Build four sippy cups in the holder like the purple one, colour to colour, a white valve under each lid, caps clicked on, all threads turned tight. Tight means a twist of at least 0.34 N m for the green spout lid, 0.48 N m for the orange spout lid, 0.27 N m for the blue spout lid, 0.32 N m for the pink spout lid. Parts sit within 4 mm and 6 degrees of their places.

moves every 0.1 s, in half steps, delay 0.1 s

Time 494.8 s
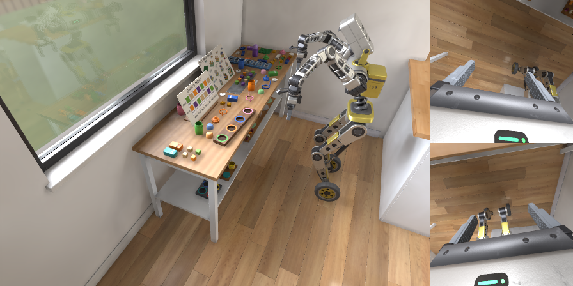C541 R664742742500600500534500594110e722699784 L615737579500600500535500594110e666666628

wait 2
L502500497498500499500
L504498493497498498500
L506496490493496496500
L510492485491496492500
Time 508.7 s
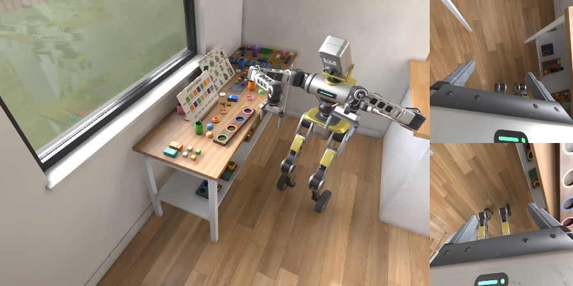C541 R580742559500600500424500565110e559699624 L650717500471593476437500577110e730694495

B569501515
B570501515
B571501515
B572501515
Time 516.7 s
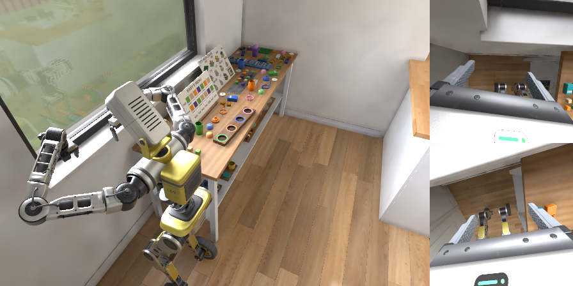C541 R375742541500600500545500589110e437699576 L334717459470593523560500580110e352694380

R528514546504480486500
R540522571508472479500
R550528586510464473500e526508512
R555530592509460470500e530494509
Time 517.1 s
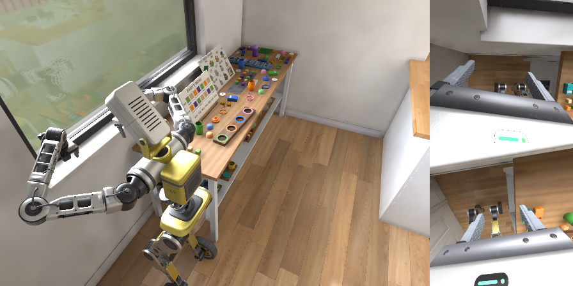C541 R381745550509599504532493594076e440701578 L334717459470593523560500580110e352694380

R556530595511458471500e530476505
R555530596512458470500e529472502
R555528596512458470500e526488504
R553530595509458470500e523506508
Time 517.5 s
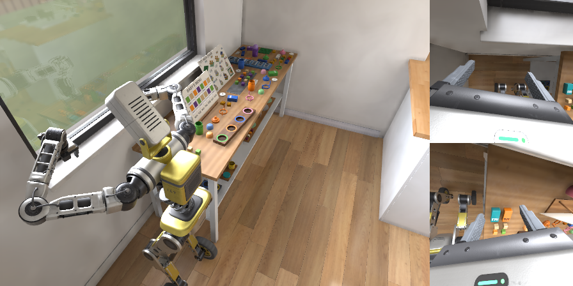C541 R394753574530593520495481598076e449697580 L334717459470593523560500580110e352694380

R550532596509458470500
R550534596511458471500
R550534593511458471500
R548536592511460471500
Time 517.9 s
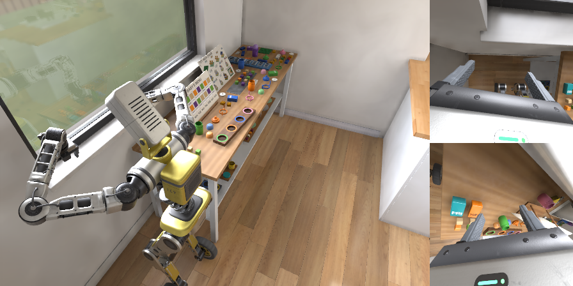C541 R404759593540585535464479591076e453700581 L334717459470593523560500580110e352694380

R547538594510460473500
R545540593510460473500
R545540590510460473500
R542542591510460473500e535530505
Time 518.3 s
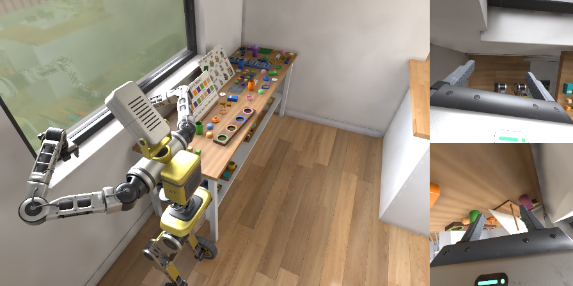C541 R417768616543571556431485571076e462706584 L334717459470593523560500580110e352694380

R542542591511462476500e535540505
R538542593509466478500e536540504
R533540594507470481500e527538503
R525538594506478487500e510530499 Le500500500
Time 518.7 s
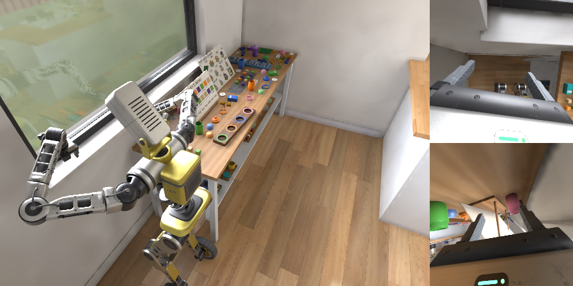C541 R425777634539560570415495552076e467712584 L334717459470593523560500580110e352694380

R519534590504486493500
R510524570502492497500
R503516547
R497508524
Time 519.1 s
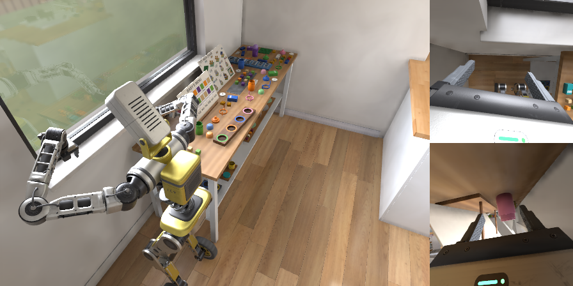C541 R430784652536554576409501542076e467717584 L334717459470593523560500580110e352694380

hold
hold
hold
hold
R507506519
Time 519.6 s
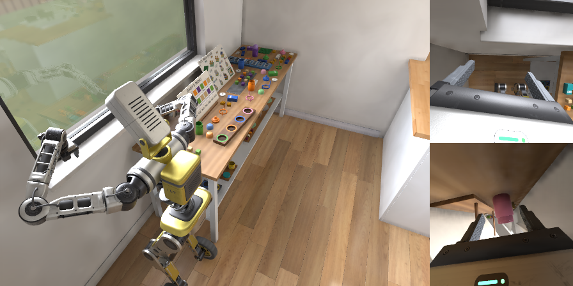C541 R430785655535554576409500541076e465718584 L334717459470593523560500580110e352694380

R515510536
R520512546
R522512554502500501500
R524512556
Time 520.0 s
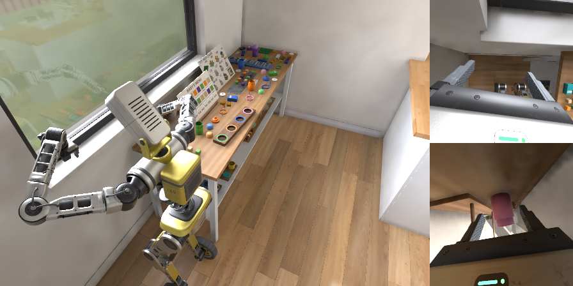C541 R433786662535554576409500541076e464720584 L334717459470593523560500580110e352694380

R523508550
R518504540
R512502526
R506500513
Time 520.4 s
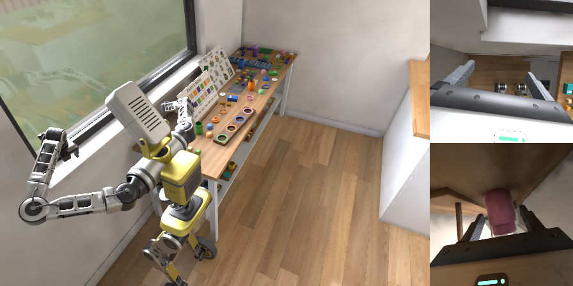C541 R438788673535554577409500542076e460724583 L334717459470593523560500580110e352694380

R502500504
hold
R500500500500500500460
R500500500500500500460
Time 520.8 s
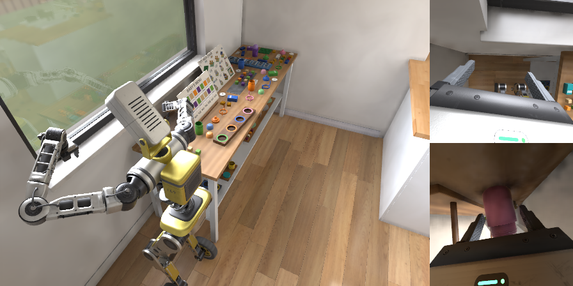C541 R438788675535554577409500541076e459725583 L334717459470593523560500580110e352694380

R500500500500500500460
R500500500500500500490
R500500500500500500490
R500500500500500500490
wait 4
R496480491
R491460477
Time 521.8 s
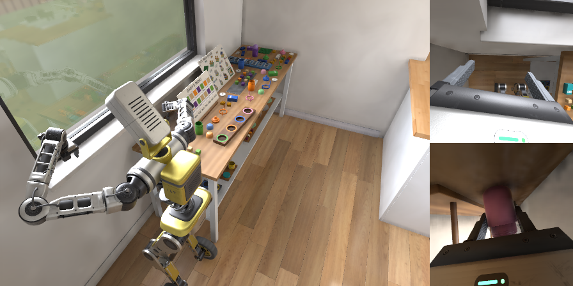C541 R438788675535554577409500541057e459725583 L334717459470593523560500580110e352694380

R480458449e537458505
R469470421
R465476409
R469474407
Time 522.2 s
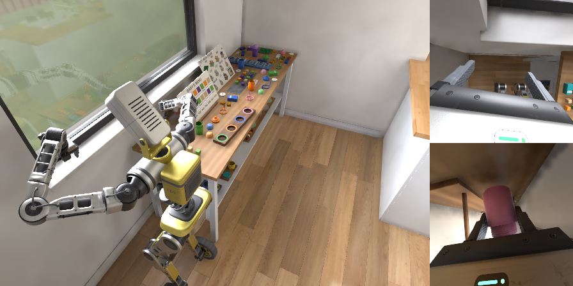C541 R433780661534554577409499541057e468716584 L334717459470593523560500580110e352694380

R475468406
R482464406
R491460406
R492456408498498499500
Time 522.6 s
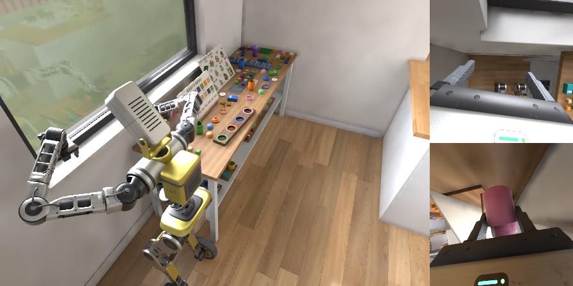C541 R428774643534554577409499541057e473714584 L334717459470593523560500580110e352694380

R482458408500492500500e514486497
R472464409500484500500
R461470409498476499500
R453472411498472499500
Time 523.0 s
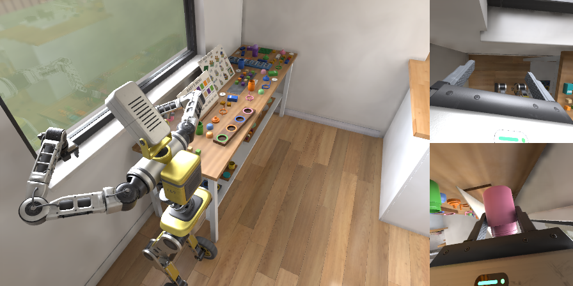C541 R424765623528554579406499534057e477712584 L334717459470593523560500580110e352694380

R447474412500470500500
R447476412500468500500
R448478410500468500500e457480501
R446480409500468500500e448480500
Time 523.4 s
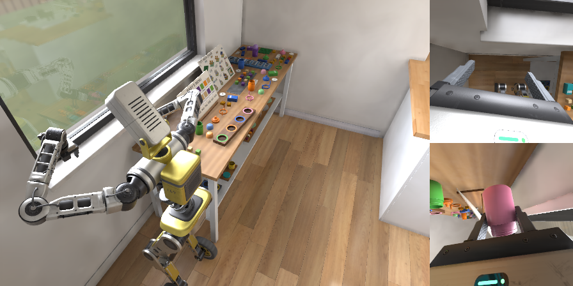C541 R412758601507554584400499509056e470709584 L334717459470593523560500580110e352694380

R446482409501468498500e443486500
R446484409501468498500e436488497
R446484409498468499500e430484491
R446488406497466501500e425480483
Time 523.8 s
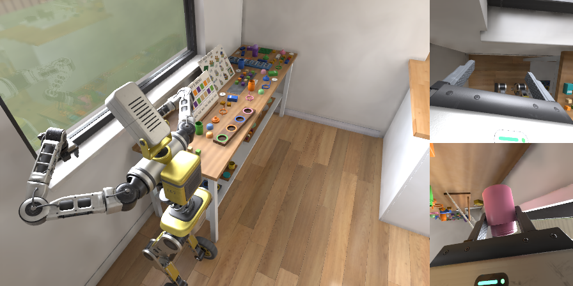C541 R400754580487554583401500484056e455706583 L334717459470593523560500580110e352694380

R446488406500466500500e421464478
R447488407500466500500e417444464
R447488407500468500500e416436454
R449490406500468500500e419440444
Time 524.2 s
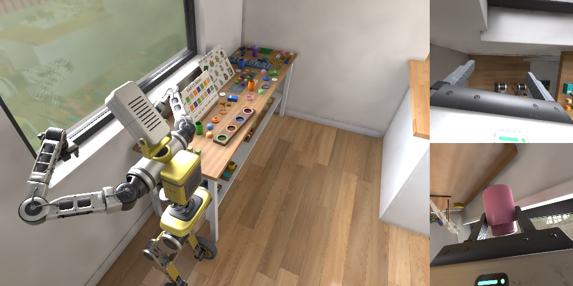C541 R390752562468554578407500462056e442699578 L334717459470593523560500580110e352694380

R449490408500468500500e429452443
R454492416500470500500e443472452
R464494434498478499500e459488464
R475496453498484499500
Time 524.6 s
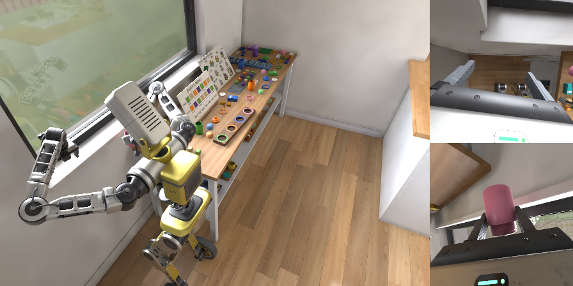C541 R378749540449554567420500440056e424688564 L334717459470593523560500580110e352694380

R486498477
hold
hold
hold
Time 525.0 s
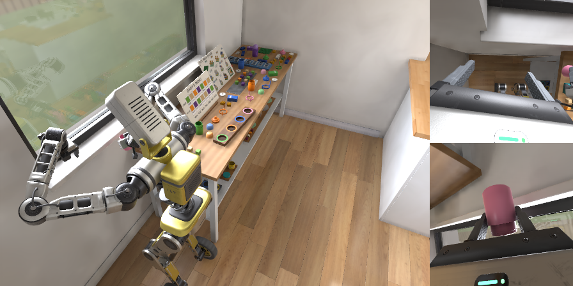C541 R375749536446554564423500436056e422688563 L334717459470593523560500580110e352694380

hold
B498500500
B490500500
B476500500
B461500500
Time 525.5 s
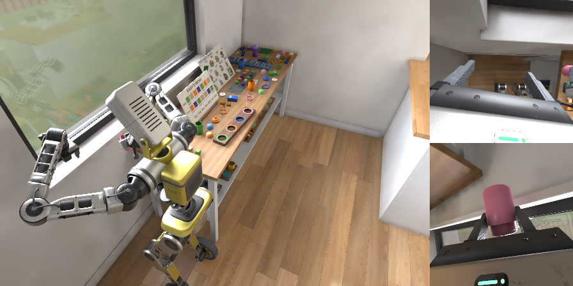C541 R378750535446555564423500436056e424688562 L336717458470593523560500580110e353694379

B452500500
B450500500
B456500500
B468500500
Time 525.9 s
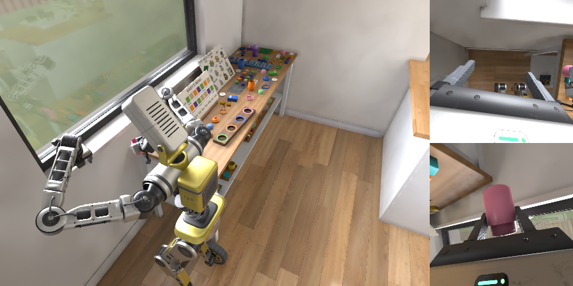C541 R397749525446554564423500436056e441688554 L356717448470593523560500580110e371694370

B484500500
B496500502
B499500507
B495500515
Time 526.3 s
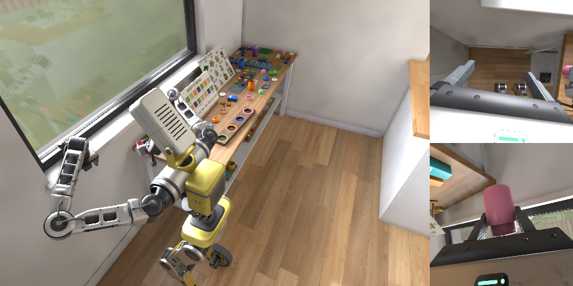C541 R402749522446554564424500436056e449688549 L361717445470593523560500580110e379694366

B490500522
R502498497 B486500528
L501500498 B482499534
B479499540
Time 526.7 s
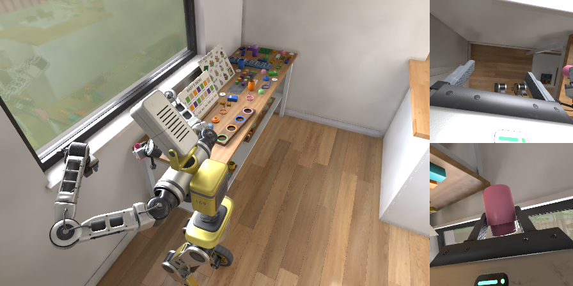C541 R400749514441554560428500430056e445688545 L365717434468593520554500584110e387694358

B477499546
B475499552
R498500499500498500500 L498500499 B472499557
B470498562
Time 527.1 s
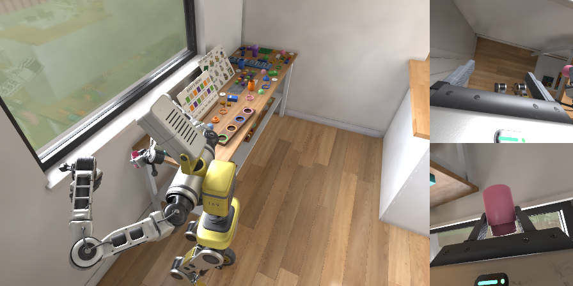C541 R400749494432555549442500419056e439688533 L380717410465593515538500592110e417694337

B468498566
B466498570
L501500498 B464498573
B463497576
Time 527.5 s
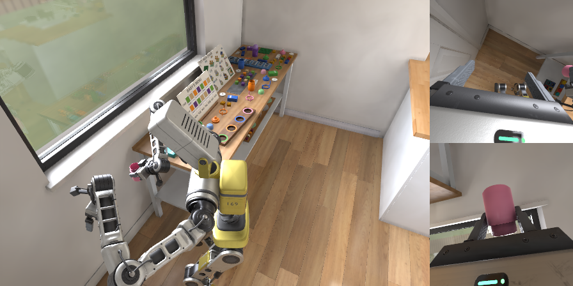C541 R404749474424554535458500409056e435688521 L399717387463593508521500598110e444694325

B462497579
R500500500 B461497581
B461497582
B460497582
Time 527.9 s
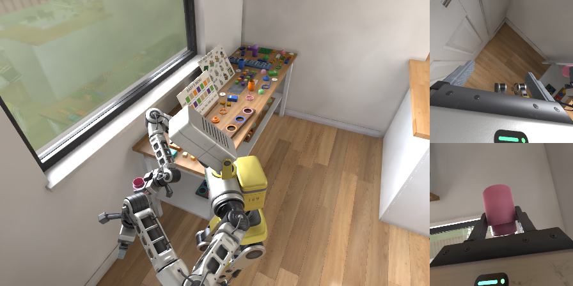C541 R416749445417554513485500401056e433688497 L436717360462593498493500600110e501694313

B460497582
B460497582
B461497581
B461497580
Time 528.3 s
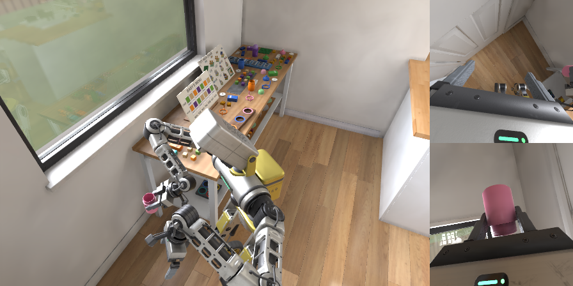C541 R434749423417554492510500401056e437688478 L474717346464593488468500595110e550694316

B462497578
B464497575
B466498572
B467498568
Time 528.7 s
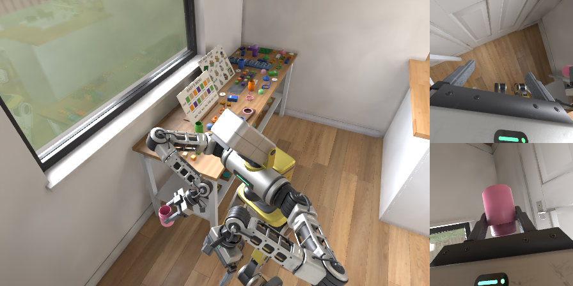C541 R452749409420554474531500405056e443688465 L507717342467593481449500586110e582694326

B469498564
L499500502 B471498559
B473499555
B476499549
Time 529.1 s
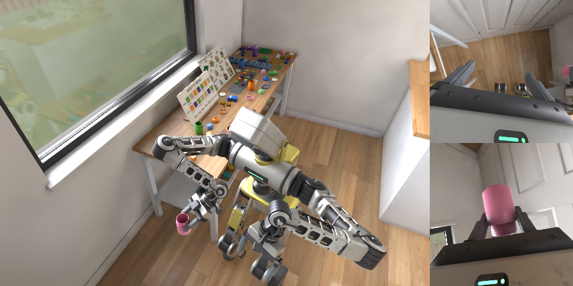C541 R471749400427554460548500412056e452688452 L538717345472593475433500575110e616694344

L500500500 B479499543
R499500502 B482499537
L497500501 B485500532
B488500525
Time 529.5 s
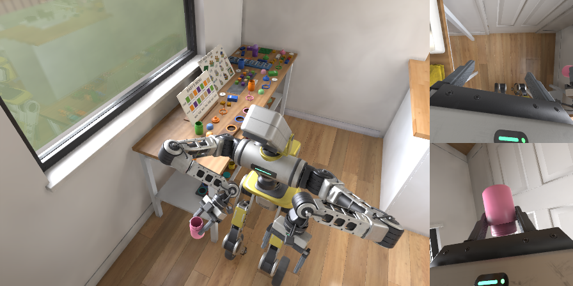C541 R485749396432554450559500420056e460688445 L558717350475593471424500565110e637694360

R498500499 B491500518
R497500501 L498500499 B495500511
B498500505
B497500501
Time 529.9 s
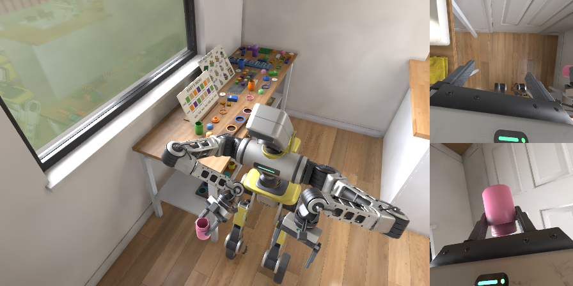C541 R490749395435554447563500423056e463688442 L566717352476593470421500562110e645694368

L498500499 B492500500
B485500500
B479500501
B473500501
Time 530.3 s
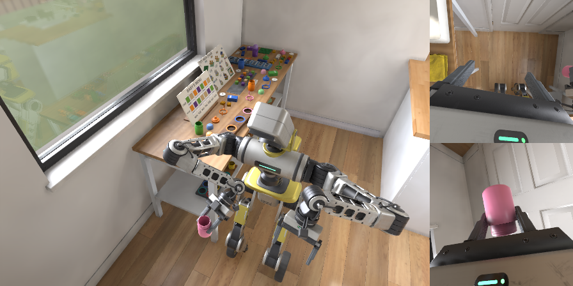C541 R493749400435554447563500423056e466688447 L568717357477593470421500562110e648694373

B467500501
B461500501
B456500501
B452500501
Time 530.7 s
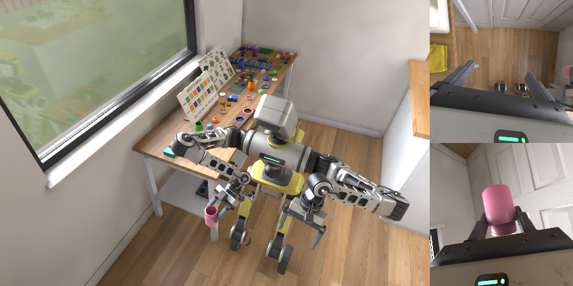C541 R501749414435554447564500423056e474688462 L577717372477593470421500561110e656694388

B448500501
B444500501
B440500502
B436500502
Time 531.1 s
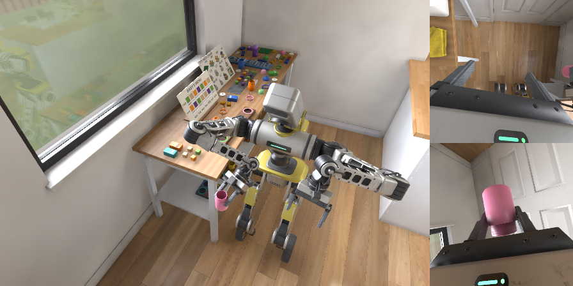C541 R511749433435554447564500423056e482688477 L587717391477593470421500561110e665694404

B434500502
B432500501
B430500502
B429500502
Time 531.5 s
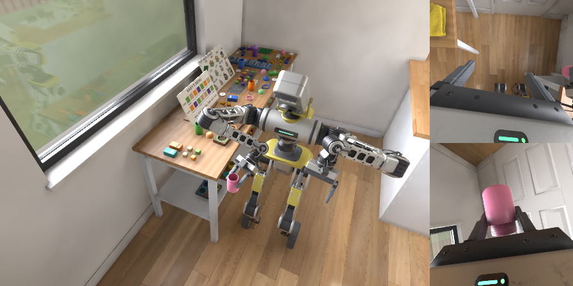C541 R525749459436554446564500423056e496688502 L601717417477593470420500561110e679694431

B428500502
B428500502
B429500502
B430500501
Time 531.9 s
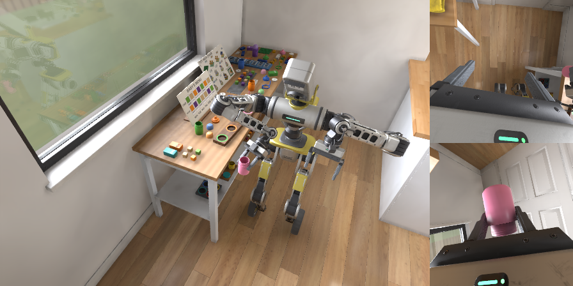C541 R542749490436554446565500424056e514688537 L619717449477593470420500560110e698694467

B432500501
B434499502
B437499502
B440500501
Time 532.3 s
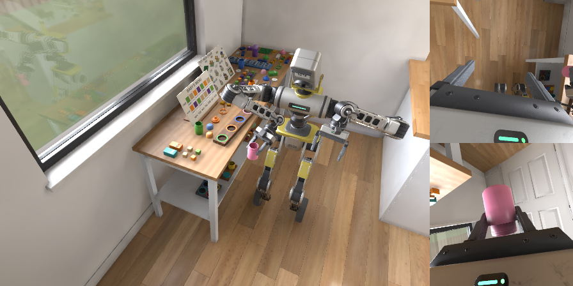C541 R554749513436554445565500424056e525688557 L631717473477593470420500560110e708694487

B443500501
B447500502
B452500502
B457500501
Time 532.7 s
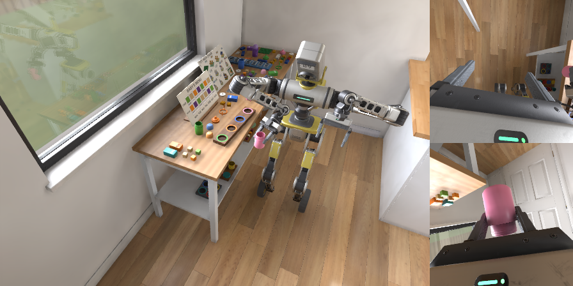C541 R565749535437554445565500424056e536688579 L642717495477593470419500559110e720694511

B462500500
B468500501
B473500501
B479500501
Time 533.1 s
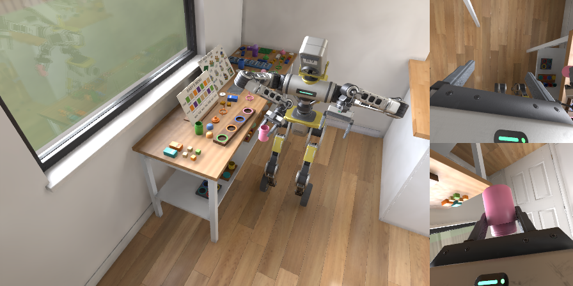C541 R573749550437554445566500425056e544688595 L650717509477593469419500559110e728694526

B485500500
B492500500
R498502499 B496500498
B493500490
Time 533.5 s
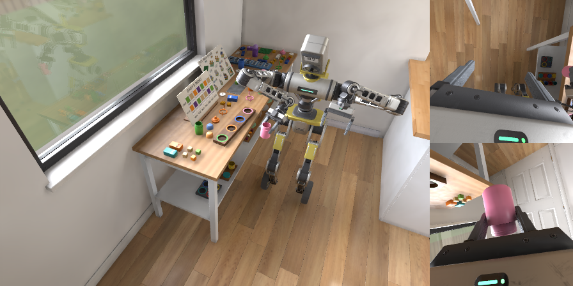C541 R575749555437554445566500425056e547688601 L652717514477593469419500559110e731694533

B484500477
L500498504 B473501463
R500498504 B463502451
R501498503499502502500 B456502441
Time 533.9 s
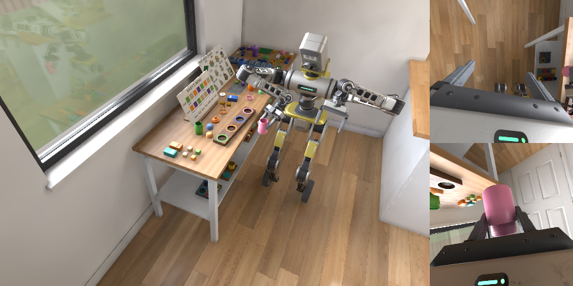C541 R573749569432555451559500419056e548688614 L646717522475593472425500566110e727694534

R501498503 L499500502 B452503434
B449503430
B448503428
B449503430
